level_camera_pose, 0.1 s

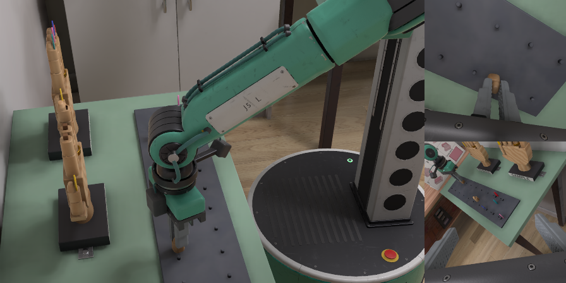R -66 526 1305, -24 55 -80, -80 36 49, 110. L -59 754 703, 0 100 0, 48 -1 -88, 11. Base. Camera 787, 0 62 79, 100 0 0
R484631576476555420420536549110 L485688426500600500548499412011 B500500500

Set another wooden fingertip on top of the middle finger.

L485685426500600500548499412000
